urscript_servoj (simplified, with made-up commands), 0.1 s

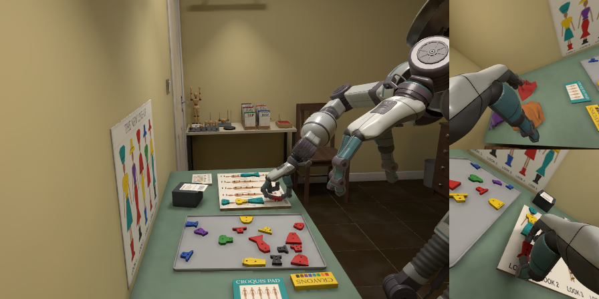R joints 72 80 -82 128 21 -48 78, 547 -347 27, 3 6 -100, 100 -3 3, 22, tips 24 30 133, 25 87 135, 9 56 79. L joints 104 94 -60 141 70 -86 66, 499 416 402, 2 1 -100, -94 -35 -3, 119, tips 22 14 152, 30 -130 154, 6 -130 154. Torso joints 460. Base. Camera 783 1053 645, -1 -96 -26, -100 1 -2
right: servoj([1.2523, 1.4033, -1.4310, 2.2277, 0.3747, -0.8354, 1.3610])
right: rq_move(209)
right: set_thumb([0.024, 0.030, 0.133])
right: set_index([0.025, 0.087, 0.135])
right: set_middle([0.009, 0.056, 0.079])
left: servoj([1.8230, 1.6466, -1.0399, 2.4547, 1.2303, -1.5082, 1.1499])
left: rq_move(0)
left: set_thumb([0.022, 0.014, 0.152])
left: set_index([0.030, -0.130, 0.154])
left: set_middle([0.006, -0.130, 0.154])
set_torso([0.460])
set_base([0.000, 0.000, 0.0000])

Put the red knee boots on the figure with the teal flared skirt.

right: servoj([1.2596, 1.4110, -1.4228, 2.2378, 0.3932, -0.8423, 1.3497])
right: rq_move(241)
right: set_thumb([0.024, 0.033, 0.132])
right: set_index([0.025, 0.084, 0.134])
left: servoj([1.8227, 1.6454, -1.0402, 2.4541, 1.2297, -1.5086, 1.1501])
set_base([0.000, 0.000, 0.0004])
